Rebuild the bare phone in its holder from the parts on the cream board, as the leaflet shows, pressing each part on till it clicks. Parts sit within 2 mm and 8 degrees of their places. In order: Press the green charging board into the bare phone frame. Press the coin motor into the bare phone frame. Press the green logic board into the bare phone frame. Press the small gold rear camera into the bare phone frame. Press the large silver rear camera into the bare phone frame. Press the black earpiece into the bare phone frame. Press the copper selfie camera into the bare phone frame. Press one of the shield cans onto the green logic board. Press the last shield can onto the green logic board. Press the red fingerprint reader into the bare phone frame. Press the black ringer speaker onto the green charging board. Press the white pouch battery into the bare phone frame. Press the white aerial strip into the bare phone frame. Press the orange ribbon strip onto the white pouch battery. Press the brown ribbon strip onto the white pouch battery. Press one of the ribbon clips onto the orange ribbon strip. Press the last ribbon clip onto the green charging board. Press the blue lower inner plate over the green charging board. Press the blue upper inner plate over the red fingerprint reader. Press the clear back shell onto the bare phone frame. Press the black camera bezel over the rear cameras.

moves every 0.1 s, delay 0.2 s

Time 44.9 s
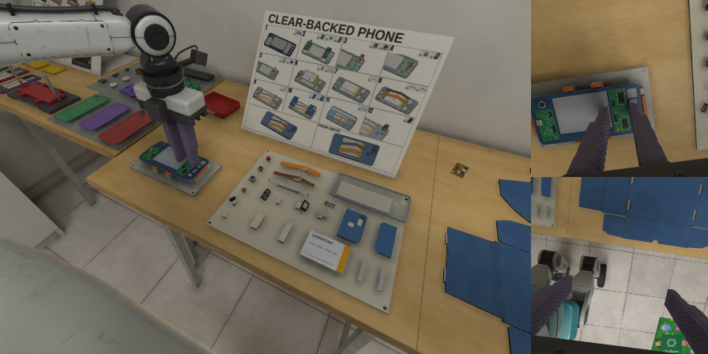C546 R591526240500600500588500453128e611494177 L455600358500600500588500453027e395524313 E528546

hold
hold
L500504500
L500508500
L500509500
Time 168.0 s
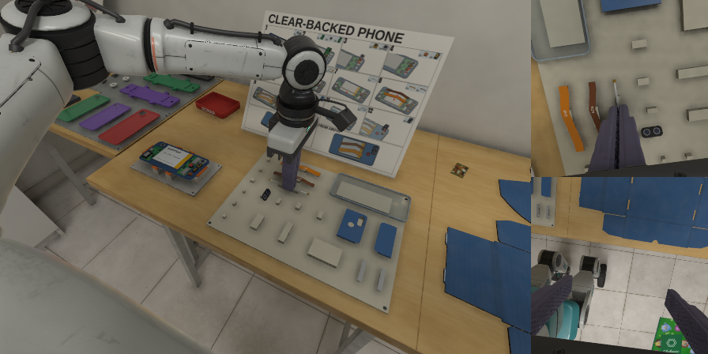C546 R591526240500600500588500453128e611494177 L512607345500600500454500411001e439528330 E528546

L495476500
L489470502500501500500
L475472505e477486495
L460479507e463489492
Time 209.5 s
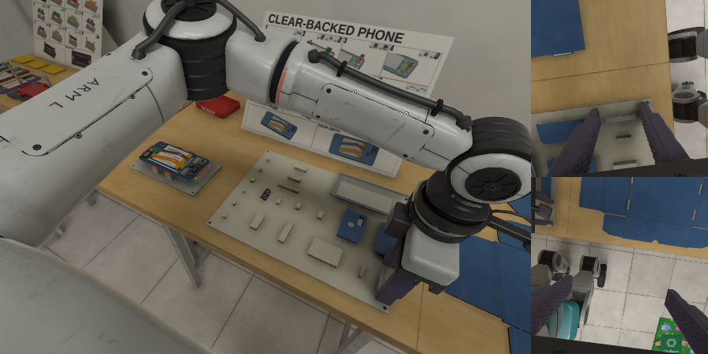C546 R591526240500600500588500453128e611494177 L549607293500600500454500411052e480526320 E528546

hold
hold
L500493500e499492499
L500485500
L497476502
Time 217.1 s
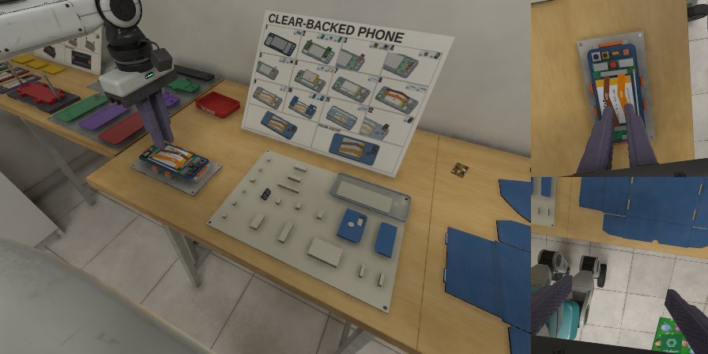C546 R591526240500600500588500453128e611494177 L447592362500600501453501412017e392529311 E528546

L549500477499500500540e522494516
L550501477499500500526e526492517
L550500477e530490517
L550500477500500499500
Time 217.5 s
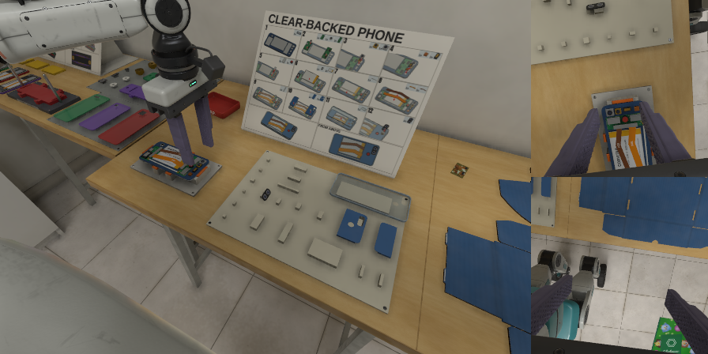C546 R591526240500600500588500453128e611494177 L468592352499600500453500412055e402527318 E528546

L549500477
L549500477
L550500477
L550500478e543491510
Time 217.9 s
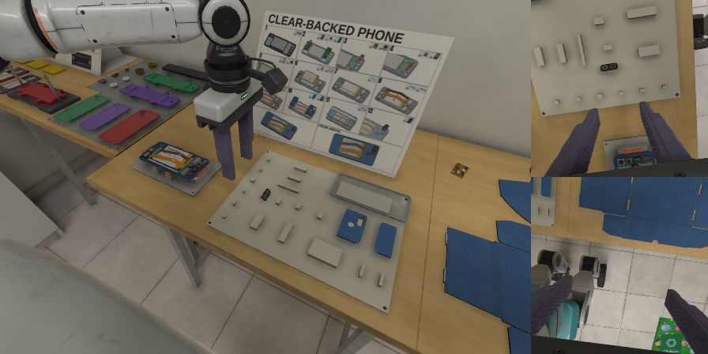C546 R591526240500600500588500453128e611494177 L490592342500600500453500412061e417524325 E528546

L550500478
L549499477
L549500477
L550500477e548496499
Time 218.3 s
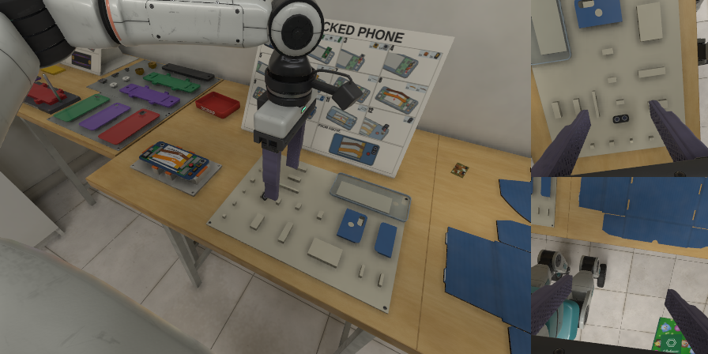C546 R591526240500600500588500453128e611494177 L510591333499600500453500412082e432521328 E528546

L550500477e550495495
L550500477
L549501478
L548503478
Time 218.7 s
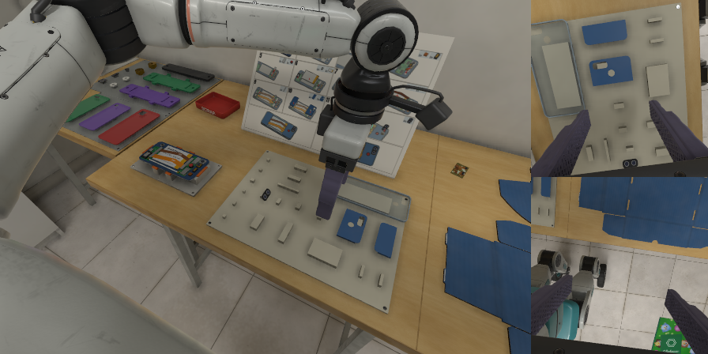C546 R591526240500600500588500453128e611494177 L534592322499600500453500412082e460520327 E528546

L542509481
L534516485e533508487
L521521491e519508492
L509520496
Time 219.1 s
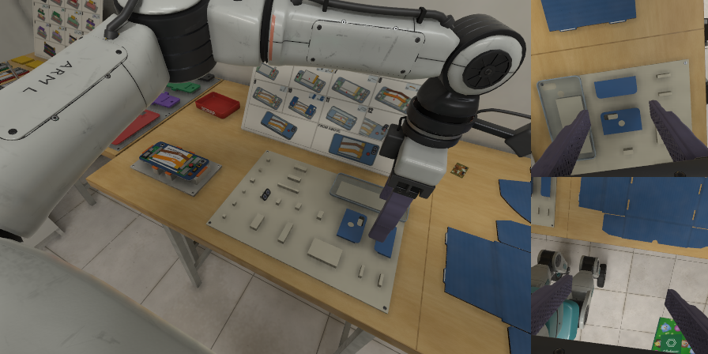C546 R591526240500600500588500453128e611494177 L553596313499600500453499412082e478523321 E528546

L502515500
L500508501
L500504500
hold
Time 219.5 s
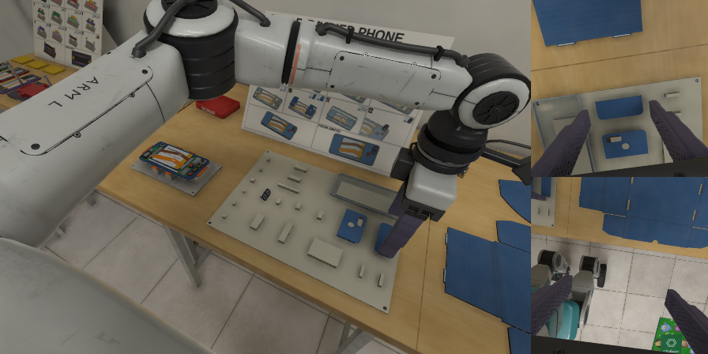C546 R591526240500600500588500453128e611494177 L555602312500600500453500412082e481526320 E528546

hold
hold
L500504500500499500500
L500509500
L500511500
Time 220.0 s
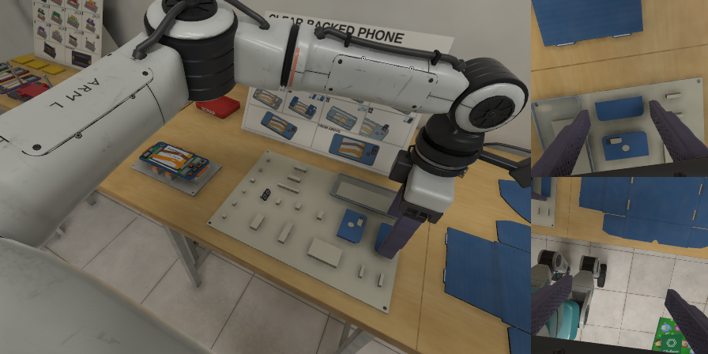C546 R591526240500600500588500453128e611494177 L555603312500600500454500411082e481526320 E528546

L500509500
L500506500
L500504500
hold
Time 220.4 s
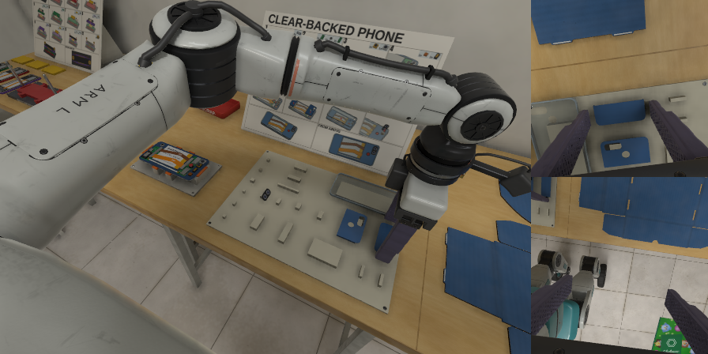C546 R591526240500600500588500453128e611494177 L555607312500600500454500411082e481529320 E528546

L500501500
L500500500500500500460
L500500500500500500460
L500500500500500500460
hold
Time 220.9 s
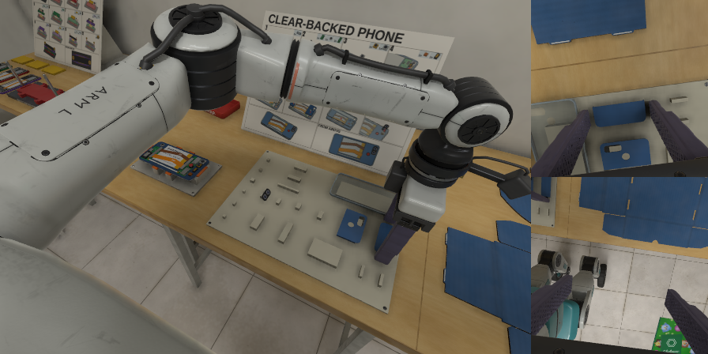C546 R591526240500600500588500453128e611494177 L555608312500600500454500411082e481529320 E528546

L500500500500500500460
L500500500500500500490
L500500500500500500490
L500500500500500500490
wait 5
L500493500
L500485501
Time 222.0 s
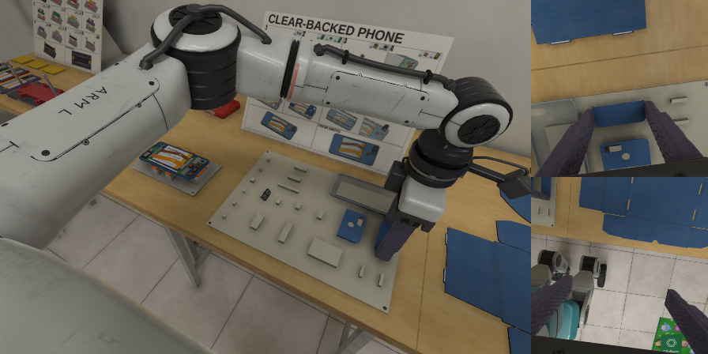C546 R591526240500600500588500453128e611494177 L555608312500600500454500411069e481529320 E528546

L497475502
L491470504e490482502
L477472510e477482508
L463478517e463486513
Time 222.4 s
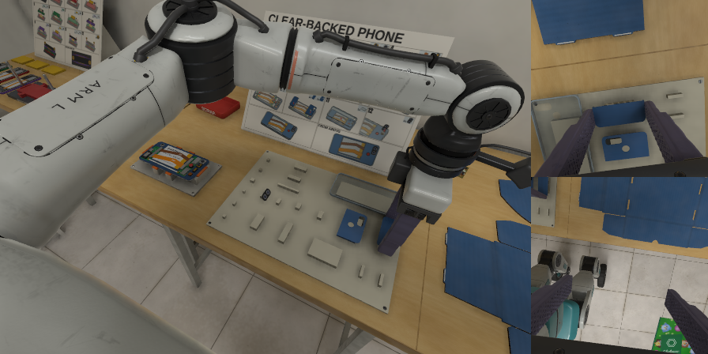C546 R591526240500600500588500453128e611494177 L554600313500600500454500411069e478524321 E528546

L455487522e455492515
L451496523e453496513
L450500523
L450500523
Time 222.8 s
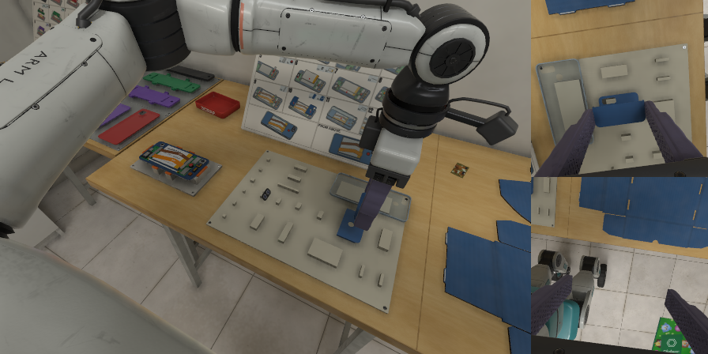C546 R591526240500600500588500453128e611494177 L538592321501600500454501411069e459519327 E528546

L450500524
L450500523
L450501523e455503497
L450500523e455500493
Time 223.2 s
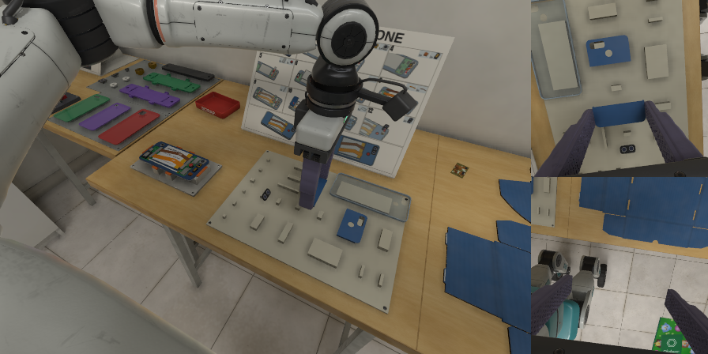C546 R591526240500600500588500453128e611494177 L516592331501600500454500411069e437521329 E528546

L450500523
L450500524
L450500524
L451500523
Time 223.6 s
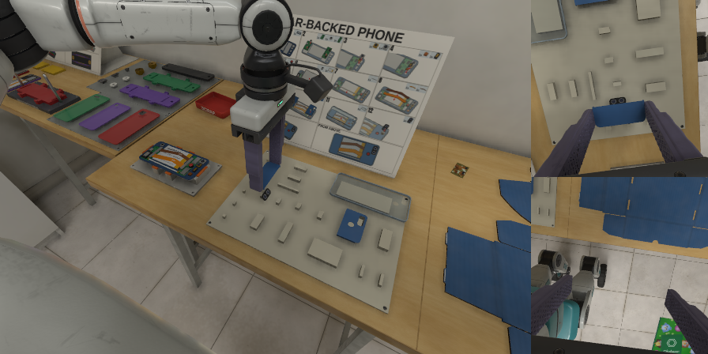C546 R591526240500600500588500453128e611494177 L494592341501600500454500411069e417523325 E528546

L451500523
L450500523e469504483
L450500523
L451500524
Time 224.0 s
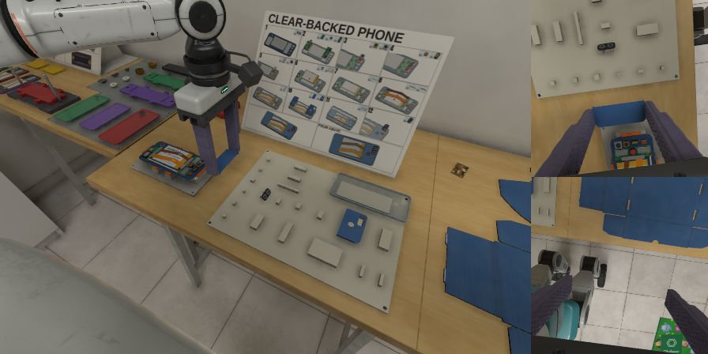C546 R591526240500600500588500453128e611494177 L472592351501600500454500411069e402527318 E528546

L450500524
L450500523
L453502522
L457505521
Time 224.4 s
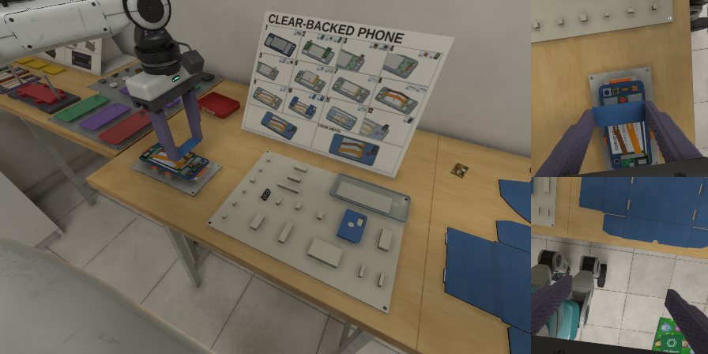C546 R591526240500600500588500453128e611494177 L450592361501600500454500411069e392530311 E528546

L466510516
L477515511
L488515506
L496512502
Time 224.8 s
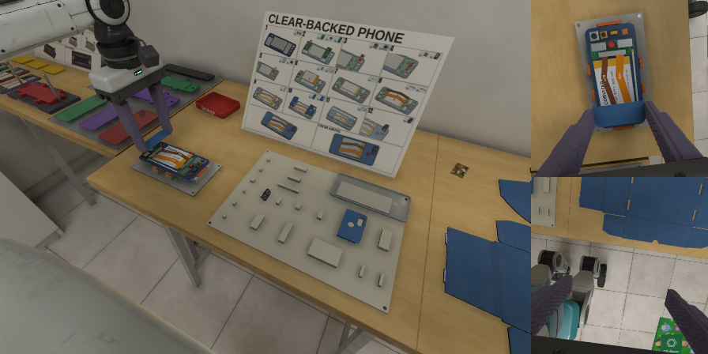C546 R591526240500600500588500453128e611494177 L433595369500600500454500411069e389533308 E528546

L500506500
hold
hold
hold
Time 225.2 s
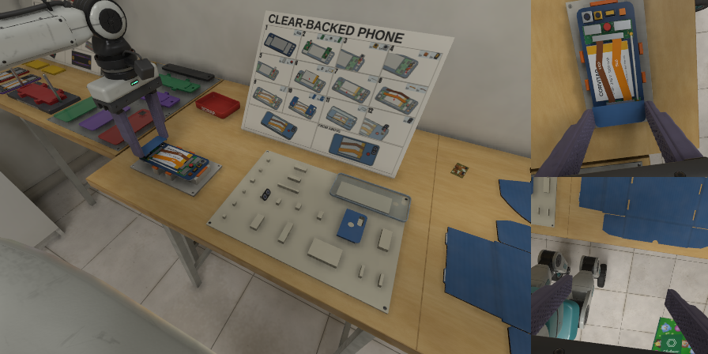C546 R591526240500600500588500453128e611494177 L431599370500600500454500411069e389533308 E528546

L501504501
L501507501500501500500
L500508500
L500506500e500496499
L500506500e500497500
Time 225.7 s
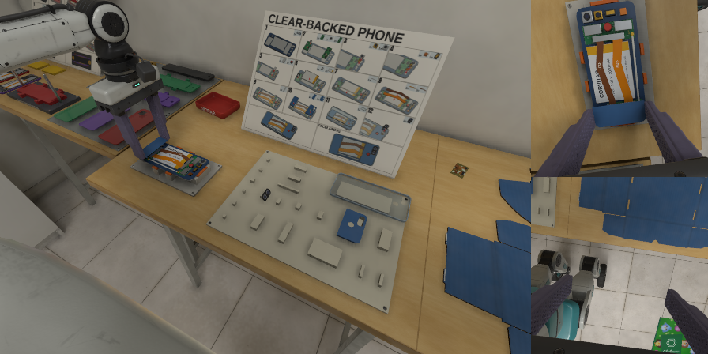C546 R591526240500600500588500453128e611494177 L431601370500600500453500412069e389534308 E528546

L501506500
L501508500
L500512500
L500512500
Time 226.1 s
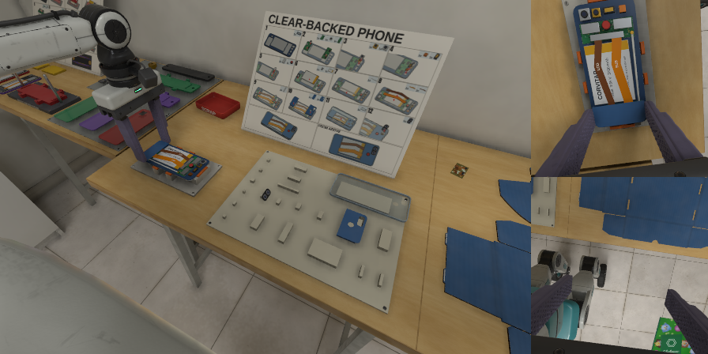C546 R591526240500600500588500453128e611494177 L431603371500600500453500412069e389533308 E528546

L501512500
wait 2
L500507500
L500502500500500500510
L500501500500500500506
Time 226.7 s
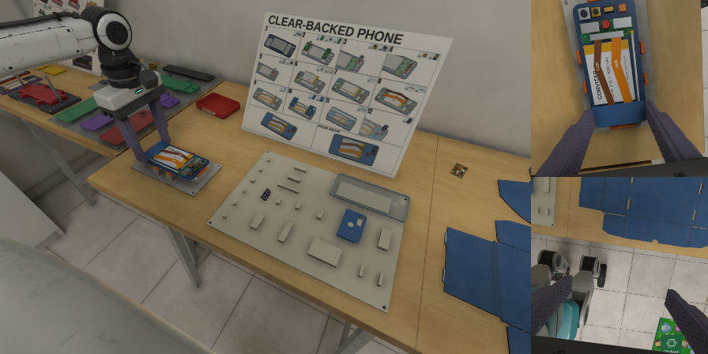C546 R591526240500600500588500453128e611494177 L431603371500600500453500412069e389533309 E528546

hold
hold
hold
hold
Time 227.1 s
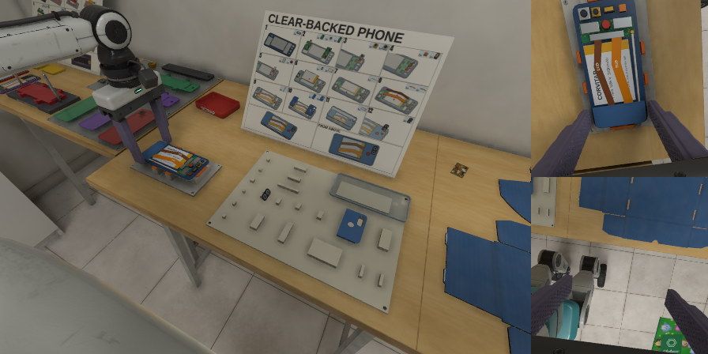C546 R591526240500600500588500453128e611494177 L431603370500600500453500412079e389533308 E528546

hold
hold
L500493500
L502485500
L508478497
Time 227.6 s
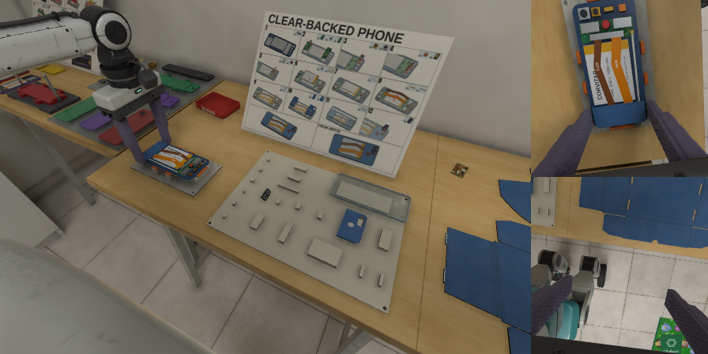C546 R591526240500600500588500453128e611494177 L431603370500600500453500412075e389533308 E528546

L517476492500500500507
L530482485
L542489480
L548496478e515491512
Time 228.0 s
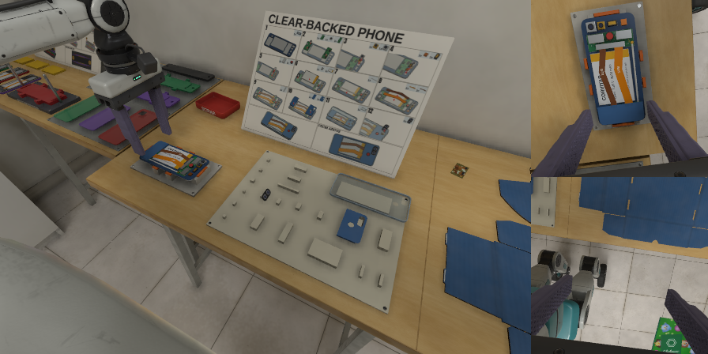C546 R591526240500600500588500453128e611494177 L436593368500600501453501412075e390531309 E528546

L549499477
L550500477
L550500477
L550500477
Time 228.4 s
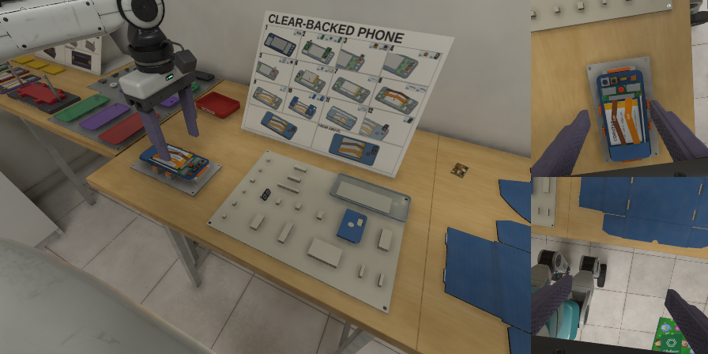C546 R591526240500600500588500453128e611494177 L457592358499600501453500412082e398528315 E528546

L550500477e530491516
L550500477e532490515
L550500477e537492515
L550500477e540494514
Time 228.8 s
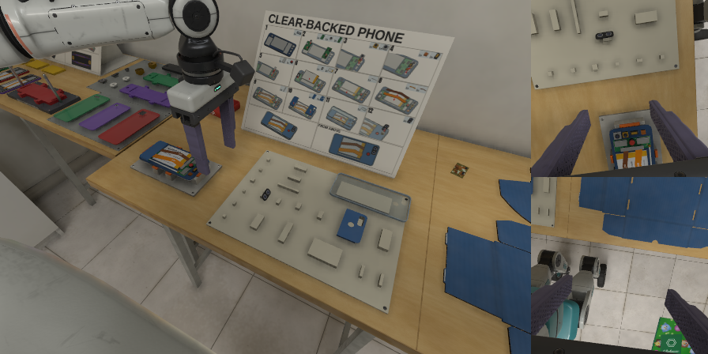C546 R591526240500600500588500453128e611494177 L479592348499600501453500412082e411524322 E528546

L550500477e540493511
L550500477
L550500477
L550500477
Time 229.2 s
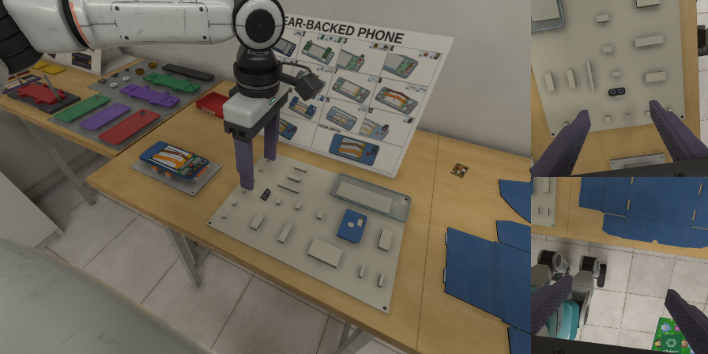C546 R591526240500600500588500453128e611494177 L498592339499600500453500412082e425522327 E528546

L550500477e547497501
L550501477e547496497
L548503478e546498494
L542509481e542503493
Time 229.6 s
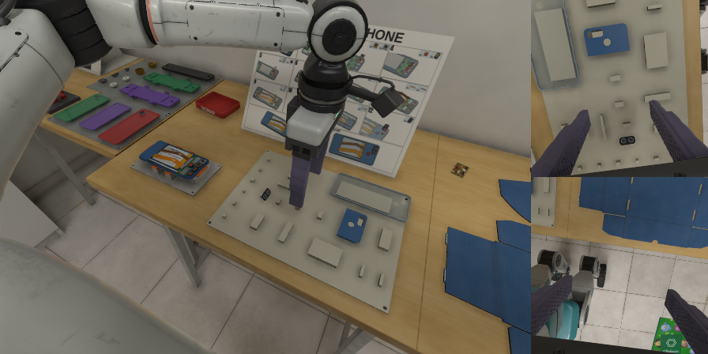C546 R591526240500600500588500453128e611494177 L523592328499600500453500412082e451520328 E528546

L535516484500499499500
L521521490
L509521496
L502514500
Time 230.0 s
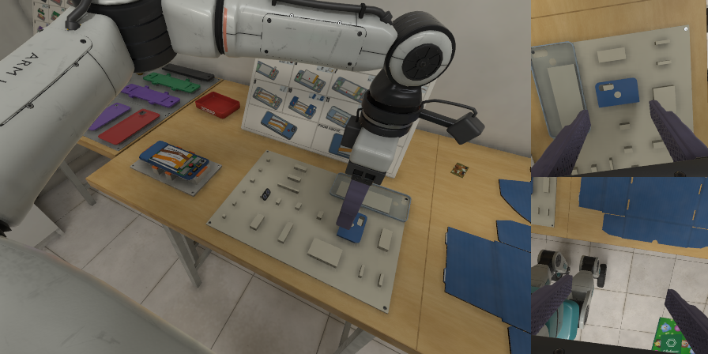C546 R591526240500600500588500453128e611494177 L540597320499600500454500411082e467523326 E528546

L500508500
L500504500
hold
hold
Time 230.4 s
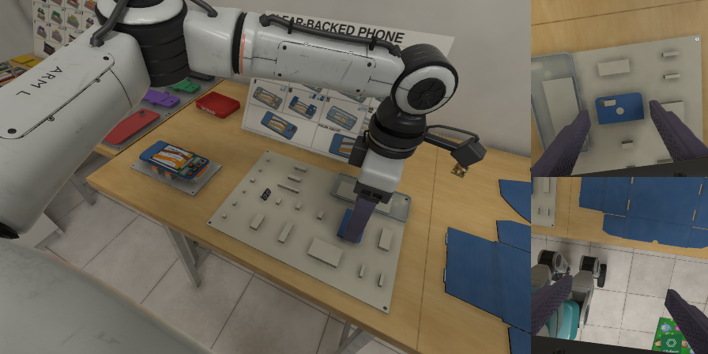C546 R591526240500600500588500453128e611494177 L541602319500600500454500411082e467525326 E528546

hold
L500504500
L500509500
L500511500
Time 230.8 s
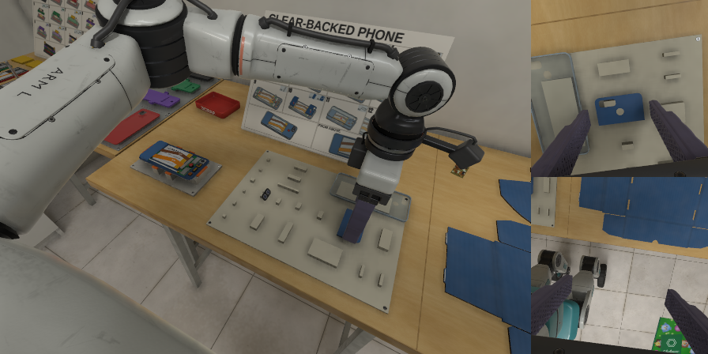C546 R591526240500600500588500453128e611494177 L541603320500600500454500411082e467526326 E528546

L500509500
L500506500
L500504500
hold
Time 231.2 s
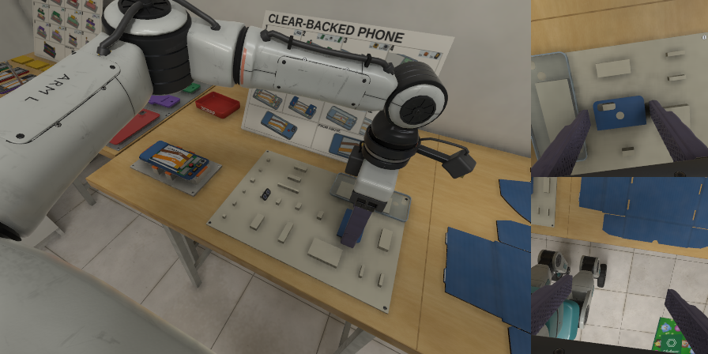C546 R591526240500600500588500453128e611494177 L541607320500600500454500411082e467528326 E528546

hold
L500500500500500500460
L500500500500500500460
L500500500500500500460
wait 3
L500500500500500500490
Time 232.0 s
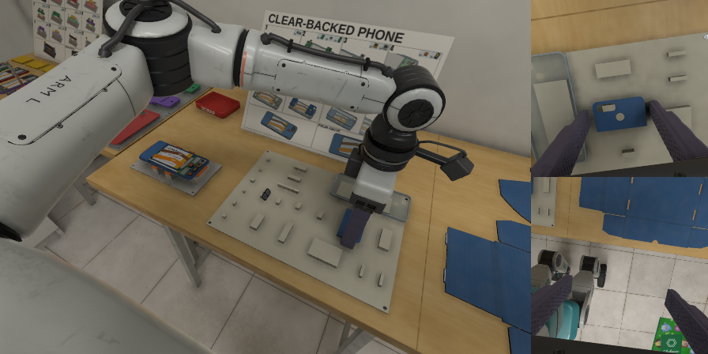C546 R591526240500600500588500453128e611494177 L541607320500600500454500411074e467528326 E528546

L500500500500500500490
L500500500500500500490
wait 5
L500493500
L500485501
L497477502e495485499
